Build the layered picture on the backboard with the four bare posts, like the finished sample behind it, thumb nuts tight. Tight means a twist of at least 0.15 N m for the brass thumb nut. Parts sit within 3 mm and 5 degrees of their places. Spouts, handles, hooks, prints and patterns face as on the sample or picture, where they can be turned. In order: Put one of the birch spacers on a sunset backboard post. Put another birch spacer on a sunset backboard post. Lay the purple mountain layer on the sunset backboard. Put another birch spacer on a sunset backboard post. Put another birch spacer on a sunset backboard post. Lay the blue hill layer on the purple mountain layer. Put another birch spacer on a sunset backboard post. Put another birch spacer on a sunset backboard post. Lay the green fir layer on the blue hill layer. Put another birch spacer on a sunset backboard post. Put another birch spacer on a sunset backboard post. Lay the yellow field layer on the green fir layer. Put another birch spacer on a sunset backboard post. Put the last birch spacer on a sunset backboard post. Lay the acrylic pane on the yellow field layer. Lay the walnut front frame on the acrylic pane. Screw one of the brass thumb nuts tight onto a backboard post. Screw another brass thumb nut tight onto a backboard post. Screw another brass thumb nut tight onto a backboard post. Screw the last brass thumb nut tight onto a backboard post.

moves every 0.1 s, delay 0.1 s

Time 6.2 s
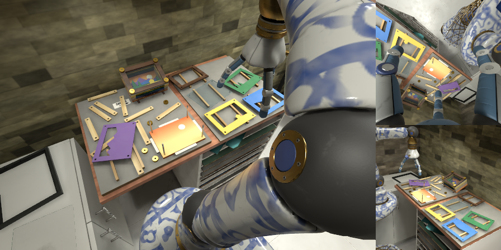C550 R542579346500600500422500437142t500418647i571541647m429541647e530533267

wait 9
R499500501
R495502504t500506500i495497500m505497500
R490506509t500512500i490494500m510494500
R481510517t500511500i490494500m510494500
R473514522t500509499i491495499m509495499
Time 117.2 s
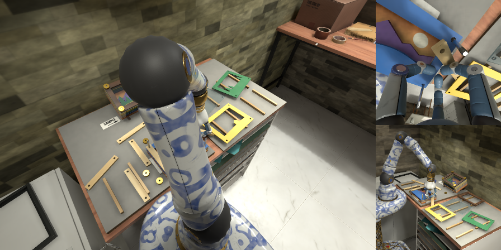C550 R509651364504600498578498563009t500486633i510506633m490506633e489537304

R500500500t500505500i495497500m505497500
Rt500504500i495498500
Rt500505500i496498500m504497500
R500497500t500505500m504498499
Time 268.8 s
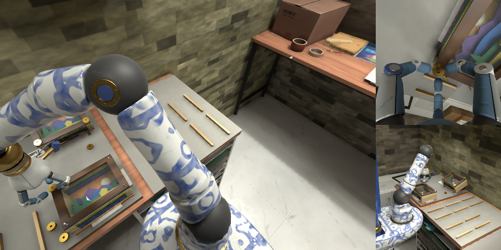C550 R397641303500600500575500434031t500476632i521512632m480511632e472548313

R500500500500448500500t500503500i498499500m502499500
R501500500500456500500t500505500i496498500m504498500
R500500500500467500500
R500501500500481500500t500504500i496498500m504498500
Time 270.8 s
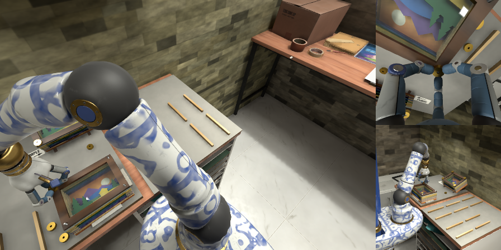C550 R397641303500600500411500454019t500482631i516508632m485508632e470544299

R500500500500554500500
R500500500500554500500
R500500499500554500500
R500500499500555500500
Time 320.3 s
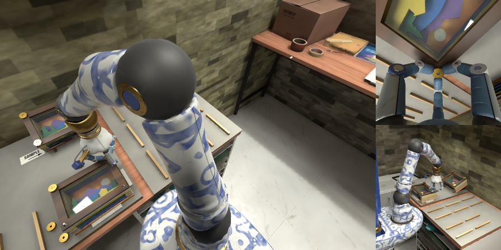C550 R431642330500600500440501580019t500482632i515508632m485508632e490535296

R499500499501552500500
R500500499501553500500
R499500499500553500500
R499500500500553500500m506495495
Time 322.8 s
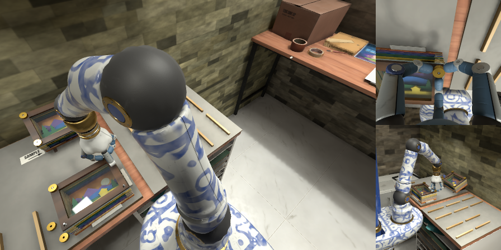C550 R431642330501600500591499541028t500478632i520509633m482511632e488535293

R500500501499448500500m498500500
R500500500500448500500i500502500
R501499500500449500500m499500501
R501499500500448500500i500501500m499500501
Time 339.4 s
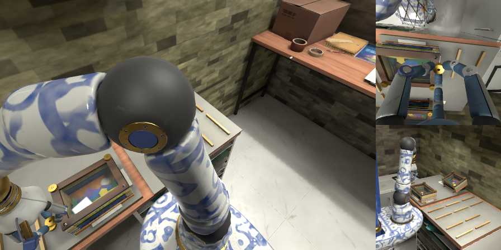C550 R417625280500600500407500463019t500483646i516509646m484509646e494532283

R522500516500465500500
R521500516500465499500
R521500517501465499500
R521500517501466499500
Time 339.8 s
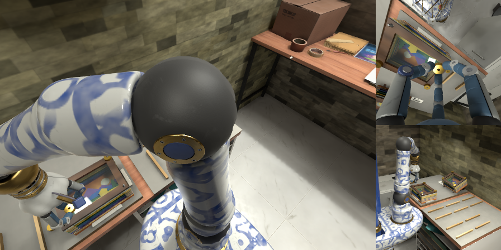C550 R426625287500600500439500420019t500483646i516509646m484509646e502531279

R521499516500466499500
R521500517500465500500
R521500517500466500500
R522499516501466500500
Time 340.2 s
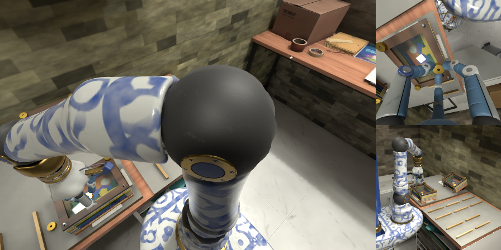C550 R436625295500600499487499401019t500483646i516509646m484509646e509530275

R522500516501465499500
R521500516500465499500t500508497m510492494
R520502516500467500500
R518505514501470500500
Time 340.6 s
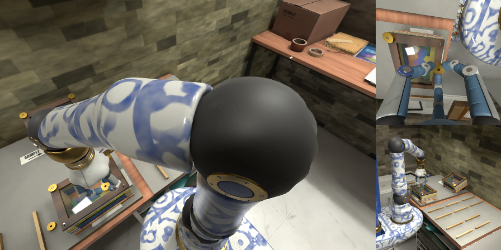C550 R445626302500600499539499408019t500483646i516509646m484509646e514531272

R513506510501477499500
R508506507500486499500
R504504504500493500500
R502501501m510494495
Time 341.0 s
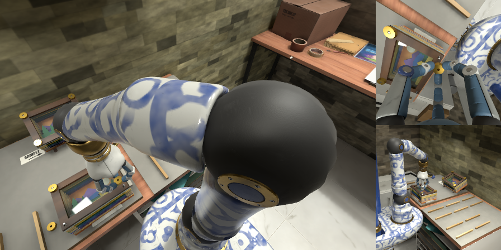C550 R450628306501600499564499423019t500483646i516509646m484508646e515531272

hold
hold
R500503500
R500508501
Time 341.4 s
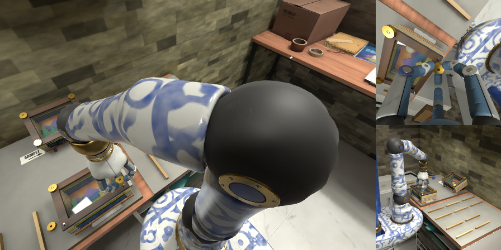C550 R451628306500600500565499424019t500483646i516509646m484509646e515531272

R500512501
R501515501
R501514500
R500510500
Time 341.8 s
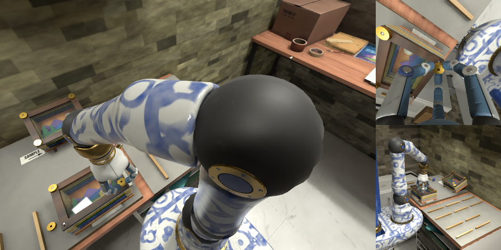C550 R451634306501600499565499424019t500483646i516509646m484509646e513530274

R501507500
R501504500
R500502500
R500502500
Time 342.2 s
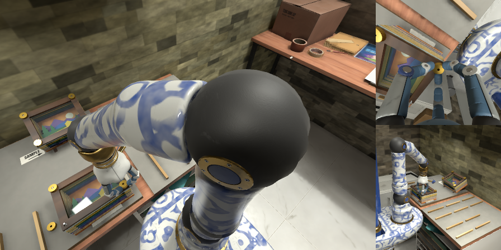C550 R451637306500600499565499424019t500483646i516509646m484509646e512530275

hold
hold
hold
hold
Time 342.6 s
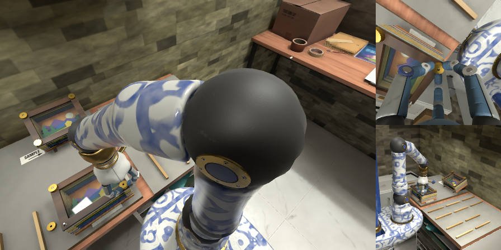C550 R451638306500600500565499424019t500483647i516509646m484509646e511530275

R501499500500513500500
R501499500500528500500
R501500500500540500500
R500500500500550499500
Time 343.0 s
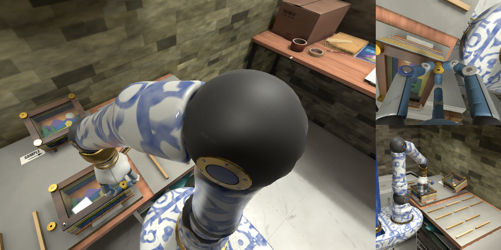C550 R451638306500600500532500405019t500483647i516509646m484509646e511530274

R500499500500554499500
R500499500500554500500
R501499500500555500500
R500499500500554500500
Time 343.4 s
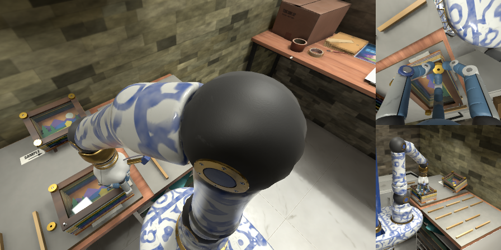C550 R451638306501600500451500413019t500483646i516509646m484509646e511530274

R500500500500554500500
R500499500499554500500i490496496m509492495
R500499500499555500500
R500500501500554499500
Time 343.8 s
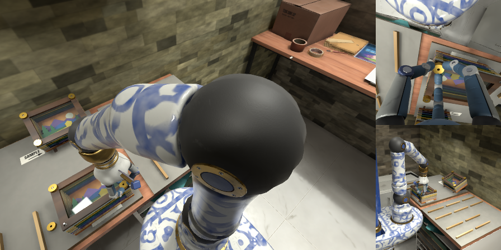C550 R451638306500600499403500477019t500483647i516509646m484509646e511530273

R500499501500555499500
R500499500500554500500
R500499500500554500500
R500499500500555500500
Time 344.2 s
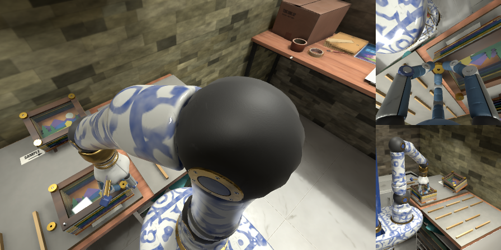C550 R451637306501600499418501557019t500483647i516509646m484509646e510530272

R500500501500554500500e498501493
R501500501500554500500
R500499500500554500500
R500499500500554500500
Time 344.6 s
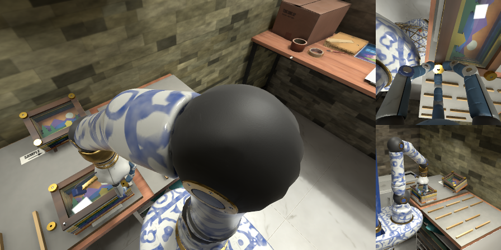C550 R451637306500600499486501599019t500483647i516509646m484508646e509531270

R501499500500554500500
R501499500500554499500
R501500500500554499500
R501500500500555500500
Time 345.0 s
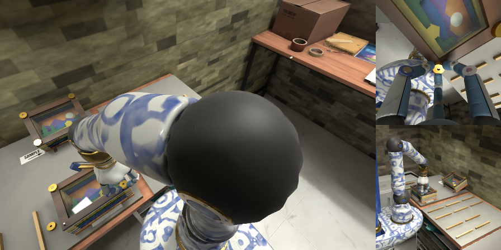C550 R451637306500600499564500577019t500483647i516509646m484508646e508531268

R501499500500555500500
R501499500500555500500
R500499500500554499500
R500499500500552499500
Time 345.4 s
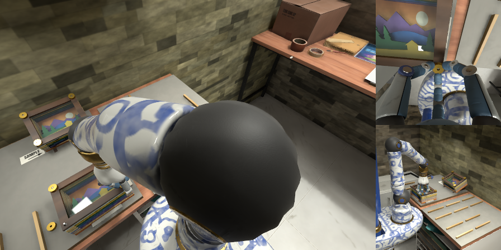C550 R451637306500600500600500503019t500482647i516509646m484508646e507531266

R501500500500543500500e494501490
R501500500500533500500t500509496i491495495m510494495
R500499500500519500500
hold
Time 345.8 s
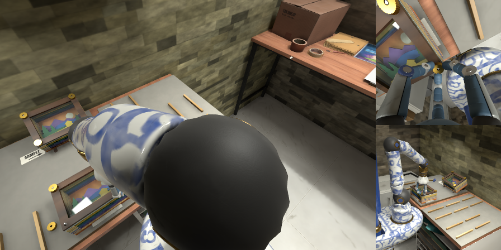C550 R451638306500600500589499454019t500483647i515509646m484508646e505532263

hold
Rt500507497i493496497m507495496
R501498500t500502499i498499499m502498499
Rt500499500i501500500m499500500
R500498500t500499500i501501500m499501500
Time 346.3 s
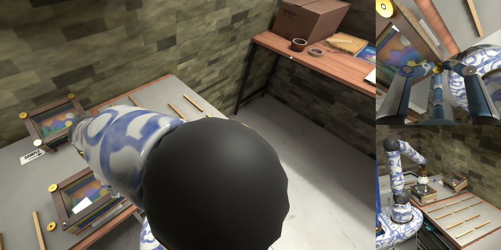C550 R451637306500600500589500454021t500482647i516509646m484509646e505532263

R500496500t500499500i501501500m499501500
R500493500t500498500i502502500m498501500
R500488500t500494500i505503500m495503500
R500484500
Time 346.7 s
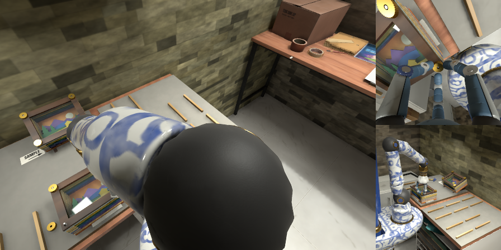C550 R451635306500600500589500454025t500479647i518510646m482510646e505532260

R500485500
R500488500i502501500
R500493500m499501500
hold
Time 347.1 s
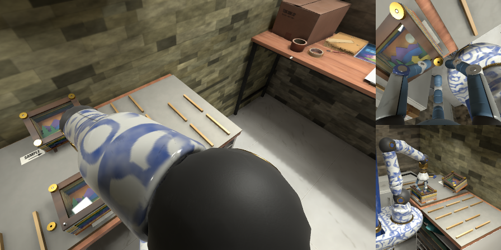C550 R451629306500600500589500454034t500475647i522512646m478512646e506533257

hold
hold
Rt500497500i503502501m498502501
Rt500483504i514508505m486508505
Rt500467505i531518505m469518505
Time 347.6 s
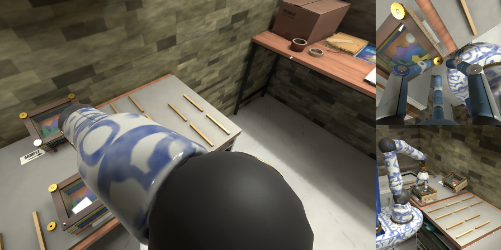C550 R451629306500600500589500454043t500470648i526515648m474515648e506533257

Rt500451500i541524500m458524500
Rt500462496i536521495m464521495
Rt500475494
Rt500489497i510506497
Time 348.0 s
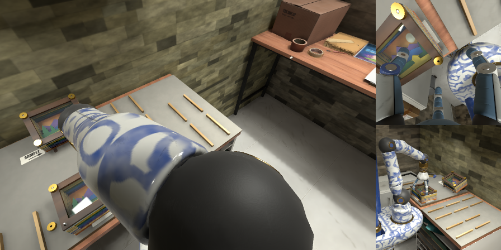C550 R451629306500600500589500454140t500422648i567539648m433539648e506533257

hold
hold
Rt500501500
R500500500500497500500t500507500i495497500m505497500
